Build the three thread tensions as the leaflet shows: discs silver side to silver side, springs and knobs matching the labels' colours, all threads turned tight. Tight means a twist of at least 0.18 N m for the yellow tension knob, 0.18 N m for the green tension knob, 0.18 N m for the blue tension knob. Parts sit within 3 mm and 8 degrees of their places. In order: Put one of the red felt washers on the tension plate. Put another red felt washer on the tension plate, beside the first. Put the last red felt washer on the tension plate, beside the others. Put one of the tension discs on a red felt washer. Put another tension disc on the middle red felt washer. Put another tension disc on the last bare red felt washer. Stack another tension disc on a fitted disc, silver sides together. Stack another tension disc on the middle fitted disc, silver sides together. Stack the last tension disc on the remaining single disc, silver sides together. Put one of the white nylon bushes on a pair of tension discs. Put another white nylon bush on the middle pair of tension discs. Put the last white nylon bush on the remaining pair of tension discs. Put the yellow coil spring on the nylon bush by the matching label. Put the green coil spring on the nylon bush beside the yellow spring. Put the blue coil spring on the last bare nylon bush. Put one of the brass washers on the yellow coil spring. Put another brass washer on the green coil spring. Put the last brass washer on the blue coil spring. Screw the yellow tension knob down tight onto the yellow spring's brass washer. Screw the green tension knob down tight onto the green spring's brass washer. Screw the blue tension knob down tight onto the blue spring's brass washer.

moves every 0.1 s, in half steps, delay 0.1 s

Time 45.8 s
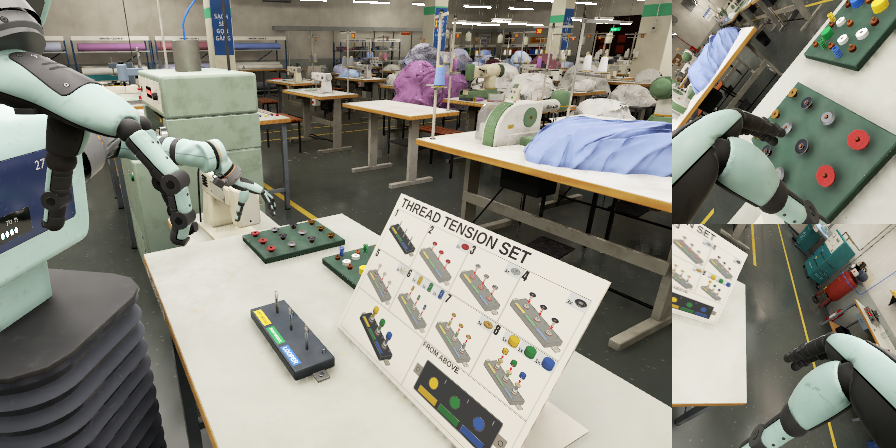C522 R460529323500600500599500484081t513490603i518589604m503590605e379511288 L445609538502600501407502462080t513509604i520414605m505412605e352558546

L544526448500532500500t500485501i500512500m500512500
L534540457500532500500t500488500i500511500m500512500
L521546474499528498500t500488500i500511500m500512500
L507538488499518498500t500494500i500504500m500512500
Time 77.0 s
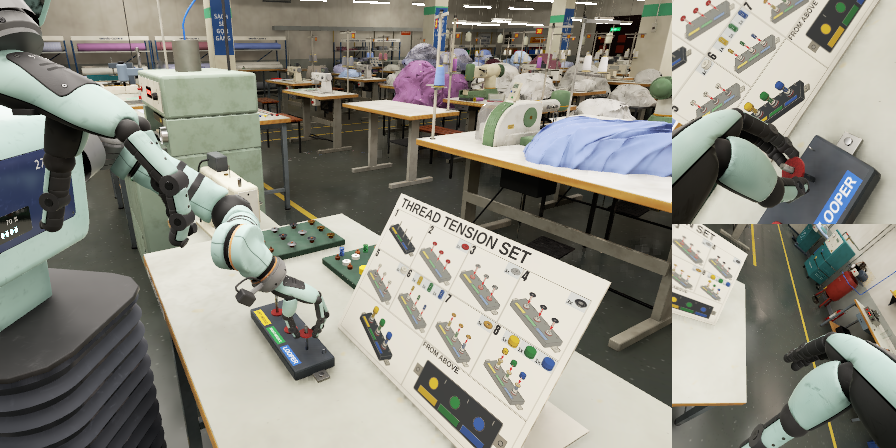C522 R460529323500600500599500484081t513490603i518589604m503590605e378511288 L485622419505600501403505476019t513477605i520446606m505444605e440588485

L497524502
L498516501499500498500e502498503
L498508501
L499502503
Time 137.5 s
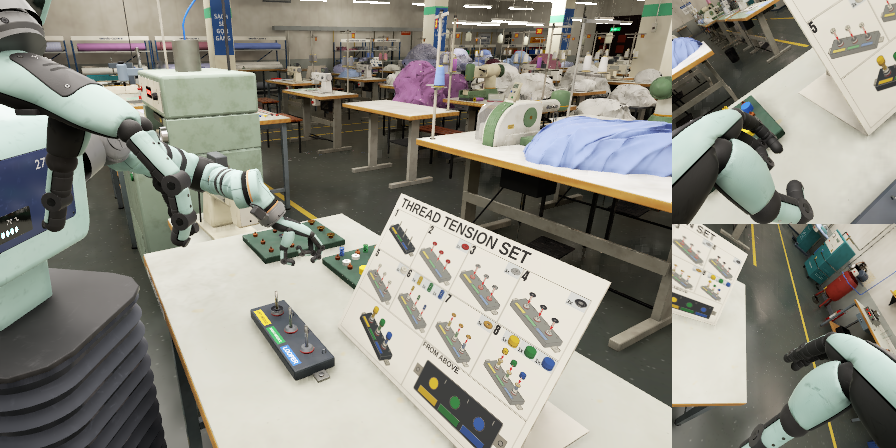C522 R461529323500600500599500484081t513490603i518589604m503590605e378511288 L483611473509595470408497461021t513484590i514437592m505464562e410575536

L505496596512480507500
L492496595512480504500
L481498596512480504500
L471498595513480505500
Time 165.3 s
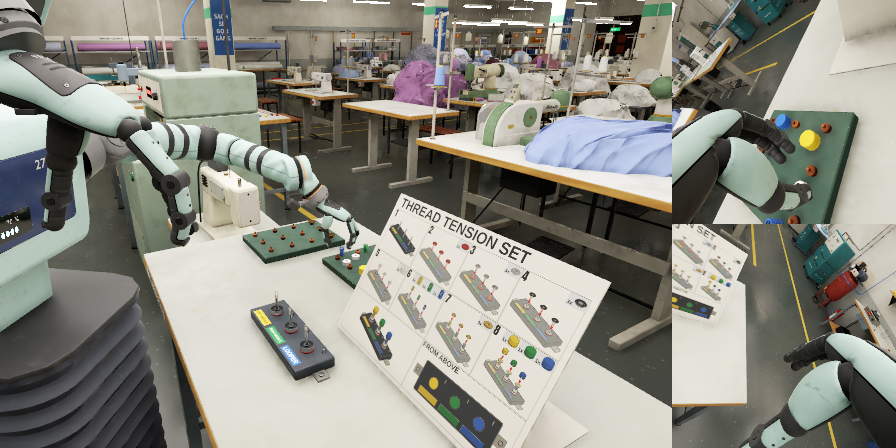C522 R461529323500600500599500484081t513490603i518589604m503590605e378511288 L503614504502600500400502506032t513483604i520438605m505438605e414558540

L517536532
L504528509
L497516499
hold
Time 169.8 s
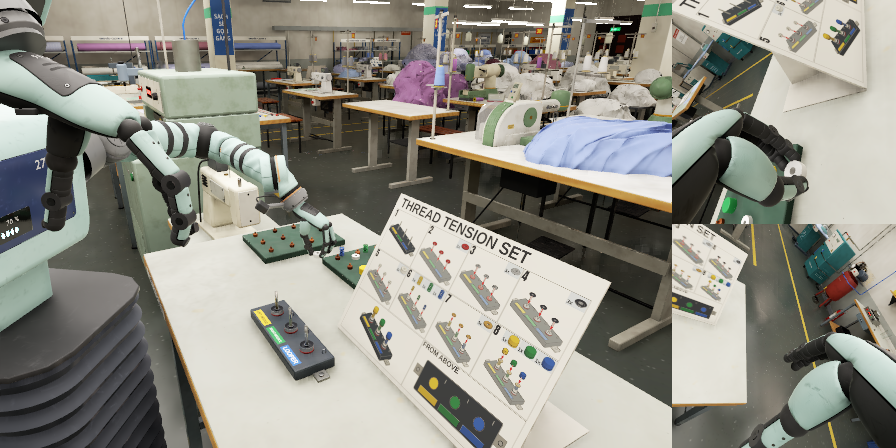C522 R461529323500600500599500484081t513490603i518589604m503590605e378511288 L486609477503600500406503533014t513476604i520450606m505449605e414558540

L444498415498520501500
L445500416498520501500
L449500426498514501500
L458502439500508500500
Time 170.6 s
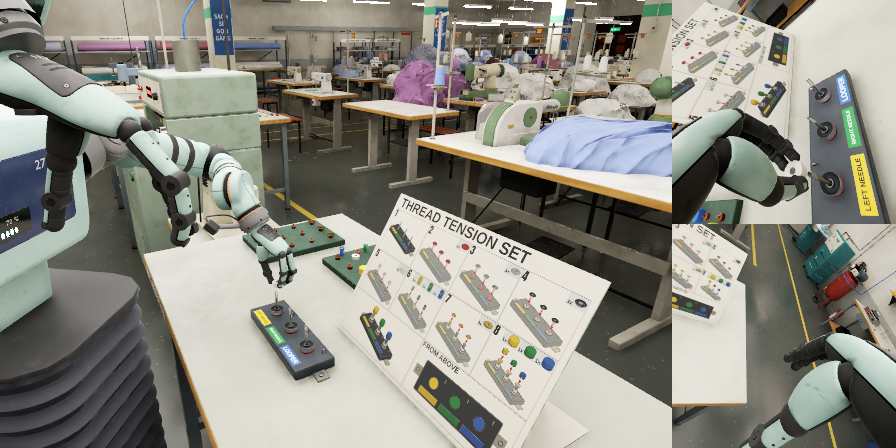C522 R461529323500600500599500484081t513490603i518589604m503590605e378511288 L468611450503600499412503548014t513476604i520450606m505449605e421570532

hold
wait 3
L498498501
L499498503
hold
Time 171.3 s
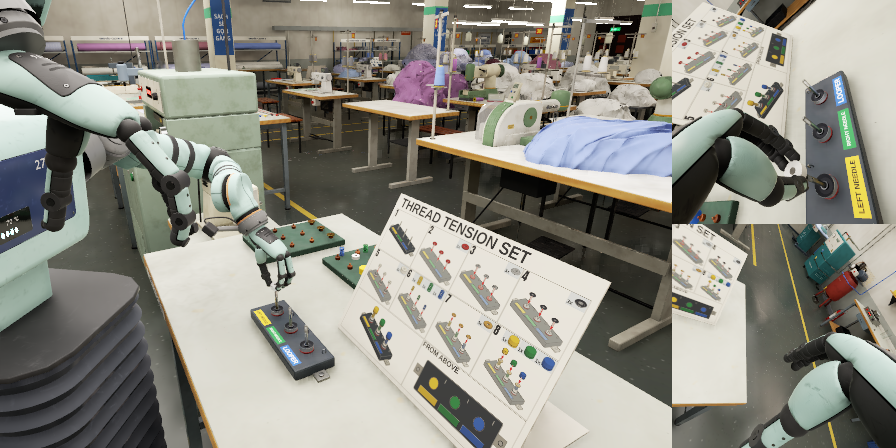C522 R461529323500600500599500484081t513490603i518589604m503590605e378511288 L468612450502600499412503548014t513476604i520450606m505449605e421570532

L498498501
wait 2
L497502499498500501500
L497506499497500502500
L497508499
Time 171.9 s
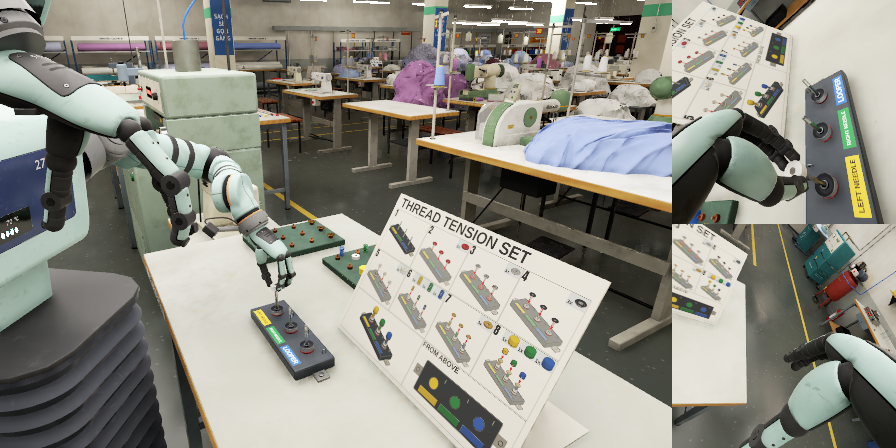C522 R461529323500600500599500484081t513490603i518589604m503590605e378511288 L468613450502600498412503548014t513476604i520450606m505449605e420571532

L496508501
hold
L498498501
hold
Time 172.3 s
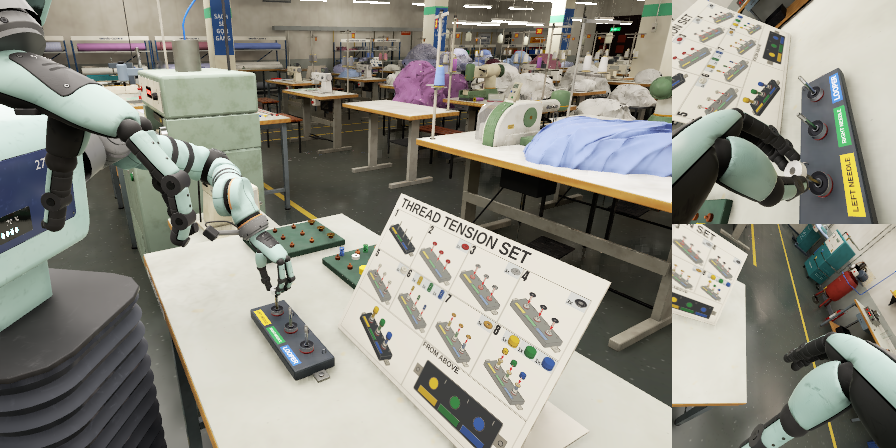C522 R461529323500600500599500484081t513490603i518589604m503590605e378511288 L468614450501600497412502548014t513476604i520450606m505449605e420572532

hold
L500510500
L500522500
L497530499498500501500
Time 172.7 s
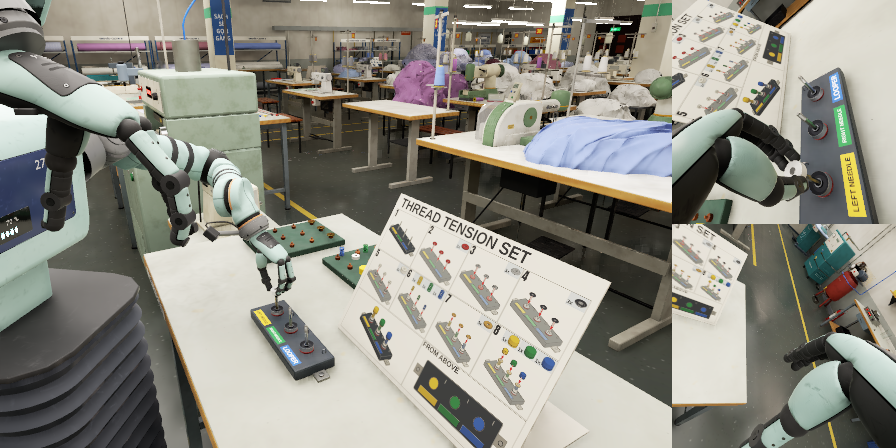C522 R460529323500600500599500484081t513490603i518589604m503590605e378511288 L468616450501600497412502548014t513476604i520450606m505449605e419573532

L497534502
L498526501
L498516501
L498508501500500500500
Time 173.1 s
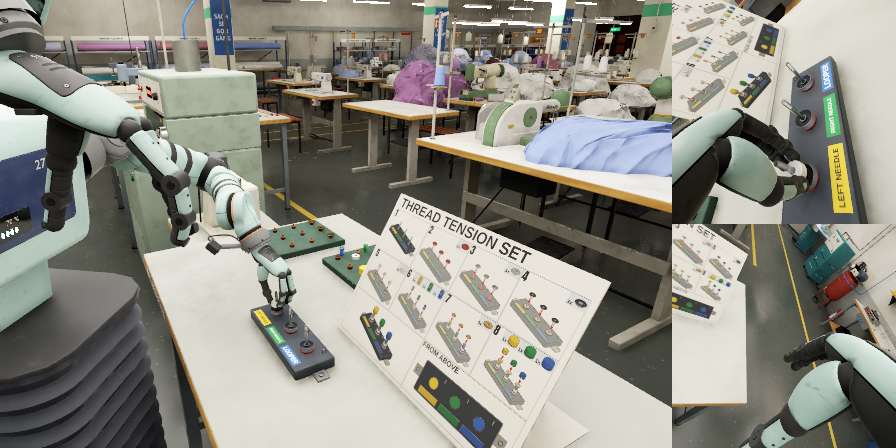C522 R460529323500600500599500484081t513490603i518589604m503590605e378511288 L468623450501600496412502548014t513476604i520450606m505449605e417577531

hold
hold
hold
L497496499500502500500t500496499i500502499m500502500
Lt499500500i500501500m500501500
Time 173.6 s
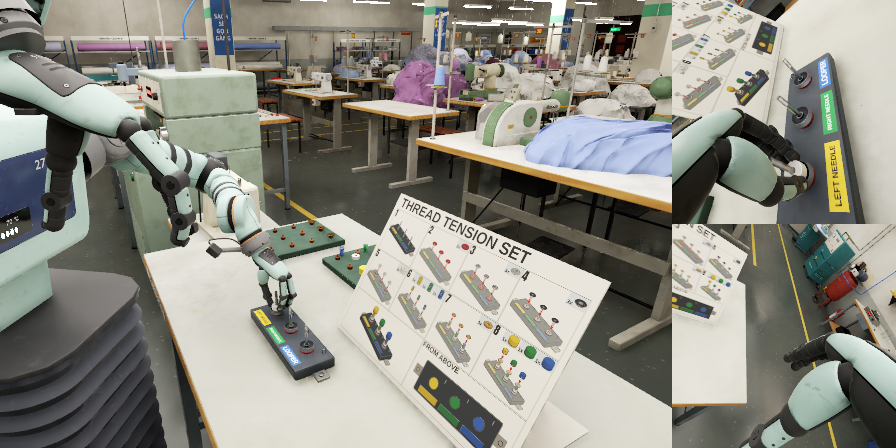C522 R461529323500600500599500484081t513490603i518589604m503590605e378511288 L468624450500600496412502548014t513476604i520450606m505449605e417577531

L498496501500502500500t500501500i500499500m500499500
L498496501500502500500t500502500i500498500m500498499
L498492501500502500500t500502500i500497500m500497500
L498488501t500503500i500497500m500497500
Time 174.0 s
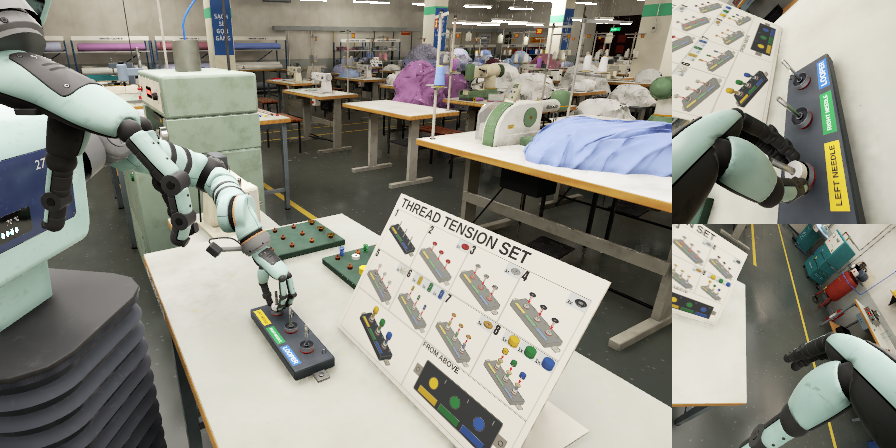C522 R461529323500600500599500484081t513490603i518589604m503590605e378511288 L468623450500600497413502550018t512478605i520448606m506447605e418576531

L498478501t500504500i500493500m500495500
L501464502t500502500
L513450513500494500500m500497500
L530446530500488500500
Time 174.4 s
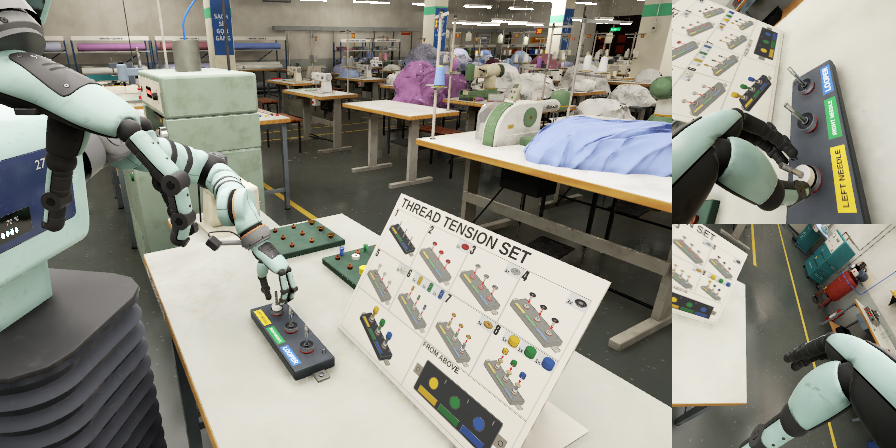C522 R460529323500600500599500484081t513490603i518589604m503590605e378511288 L469618450500600497413502549026t512481605i520442606m506442605e419572532

L548462549500484500500
L562478566502480499500
L563490578502480499500
L559496583502478499500
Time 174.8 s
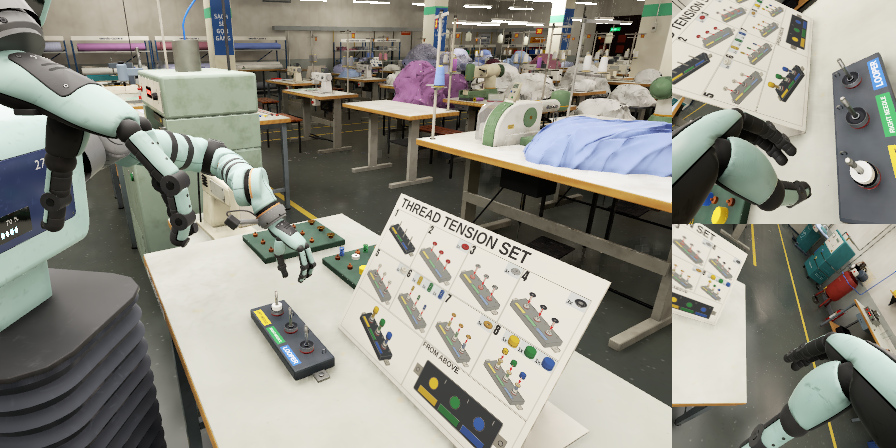C522 R461529323500600500599500484081t513490603i518589604m503590605e378511288 L480611462501600497407502538027t512481605i520441606m506441605e419564536

L555496584502478499500
L552496586502478499500
L548496588502478499500
L547498589503478498500
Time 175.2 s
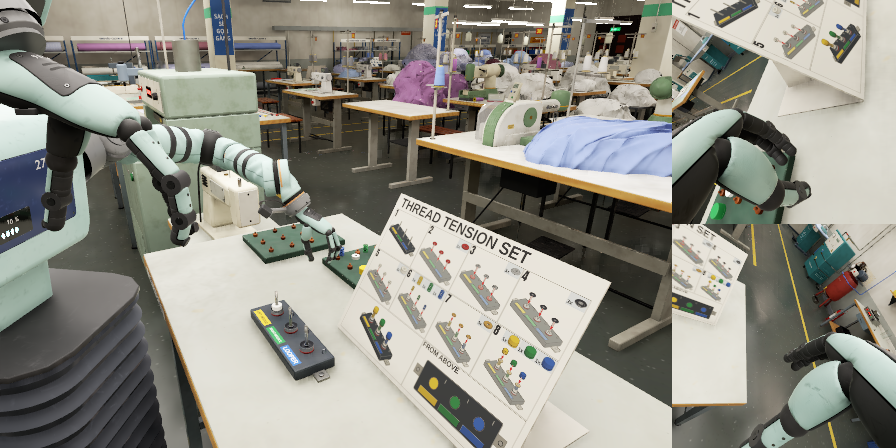C522 R461529323500600500599500484081t513490603i518589604m503590605e378511288 L493611481501600498402501522027t512481605i520441606m506441605e416559539

L545500590503478498500
L545500590502478499500
L547506589502478499500
L546514585503478498500
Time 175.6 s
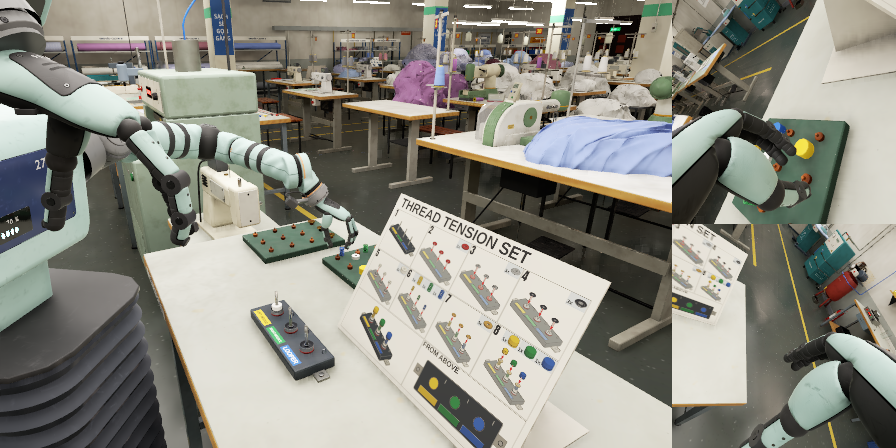C522 R461529323500600500599500484081t513490603i518589604m503590605e378511288 L503611501501600499400501506027t512481605i520441606m506441605e416557540

L540524569502484496500
L531532552502490499500
L516534528
L503528508
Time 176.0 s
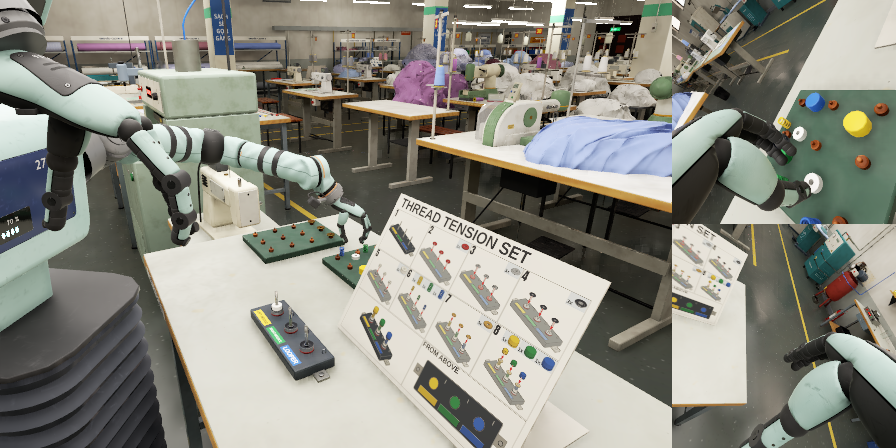C522 R461529323500600500599500484081t513490603i518589604m503590605e378511288 L512618515502600500400502495027t512481605i520441606m506441605e418562537

L497516499
hold
hold
hold
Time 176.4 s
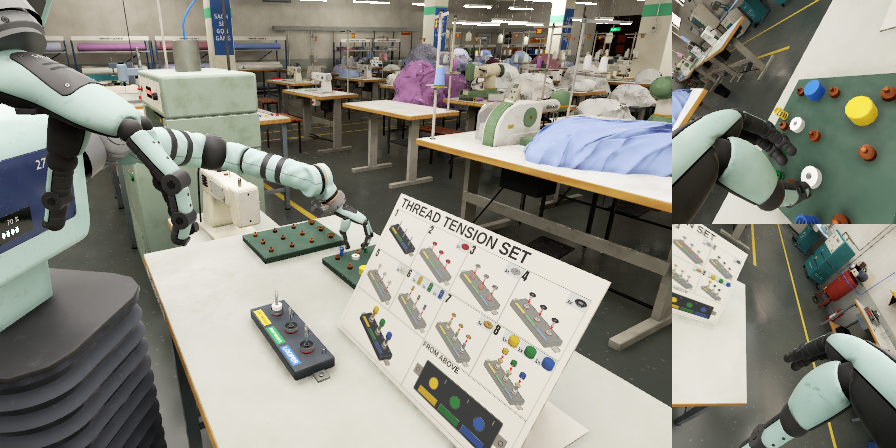C522 R460529323500600500599500484081t513490603i518589604m503590605e378511288 L512621516502600500400502495027t512481605i520441606m506441605e418563537

hold
hold
L499496498
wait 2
L497506499
L497516499
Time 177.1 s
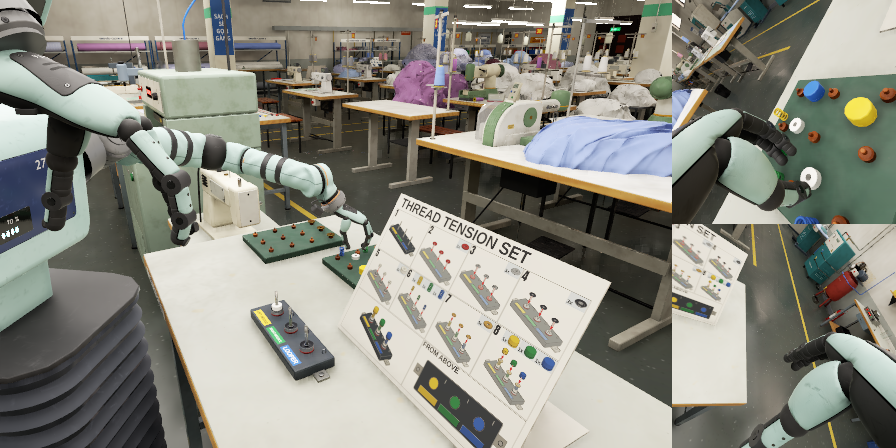C522 R461529323500600500599500484081t513490603i518589604m503590605e378511288 L512621516502600500400502495027t512481605i520441606m506441605e418564536

L497520499
L497520499
L498516501
L497510499
